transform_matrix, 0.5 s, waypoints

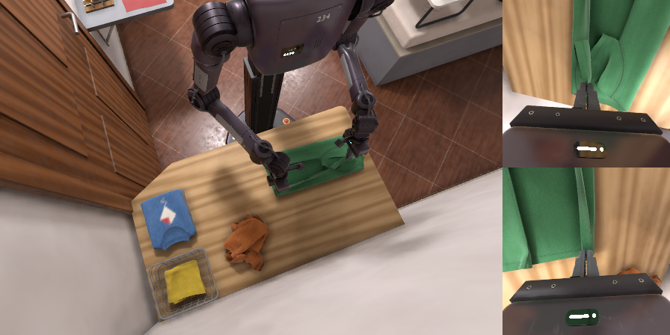R 419 -125 48, 26 0 -97, 97 0 26, 2. L 392 200 93, 25 0 -97, -97 0 -25, 2. Base. Camera 579 -315 1159, -24 10 -96, 33 94 1
right matrix: -0.006 0.967 0.256 0.419 1.000 0.005 0.004 -0.125 0.002 0.256 -0.967 0.048; gripper: 0.002
left matrix: 0.000 -0.968 0.253 0.392 -1.000 0.000 0.000 0.200 0.000 -0.253 -0.968 0.093; gripper: 0.002
base: 0.000 0.000 0.000

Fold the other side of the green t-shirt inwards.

right matrix: -0.005 0.947 0.320 0.408 1.000 0.006 0.000 -0.125 -0.002 0.320 -0.947 0.033
left matrix: -0.001 -0.948 0.318 0.360 -1.000 0.000 -0.002 0.201 0.002 -0.318 -0.948 0.047
